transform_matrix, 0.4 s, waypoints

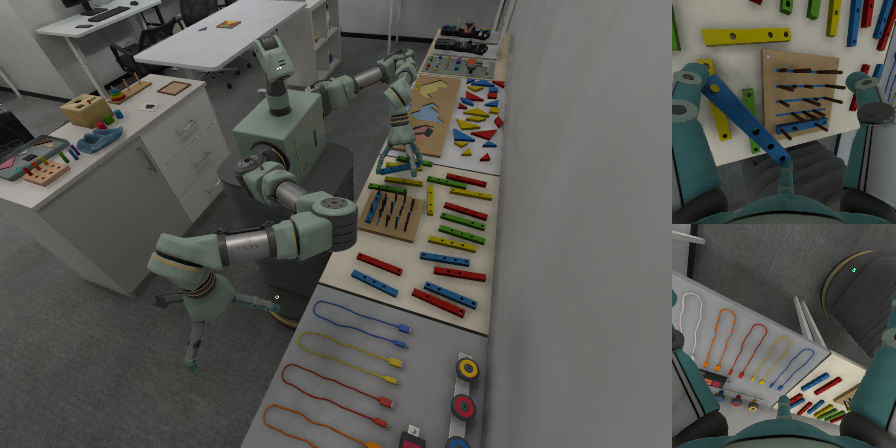R 165 -587 197, 0 0 -100, 0 100 0, 142, tips 0 -108 127, 96 55 129, -96 55 129. L 406 110 130, 28 -40 -87, 50 -72 49, 142, tips 0 80 146, 81 -42 141, -80 -41 141. Base. Camera 526 -762 838, -27 60 -75, 93 36 -5
right matrix: -1.000 0.000 -0.002 0.165 0.000 1.000 0.001 -0.587 0.002 0.001 -1.000 0.197; gripper: 0.142; thumb: 0.000 -0.108 0.127; index: 0.096 0.055 0.129; middle: -0.096 0.055 0.129
left matrix: 0.821 0.499 0.278 0.406 0.572 -0.717 -0.399 0.110 0.000 0.486 -0.874 0.130; gripper: 0.142; thumb: 0.000 0.080 0.146; index: 0.081 -0.042 0.141; middle: -0.080 -0.041 0.141
base: 0.000 0.000 0.000

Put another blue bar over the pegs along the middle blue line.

right matrix: -1.000 0.000 -0.002 0.165 0.000 1.000 0.001 -0.588 0.002 0.001 -1.000 0.197; thumb: 0.000 -0.109 0.127; index: 0.096 0.055 0.128; middle: -0.096 0.055 0.128
left matrix: 0.596 0.703 0.388 0.419 0.803 -0.522 -0.288 0.071 0.000 0.483 -0.875 0.130; index: 0.067 -0.038 0.147; middle: -0.066 -0.038 0.147
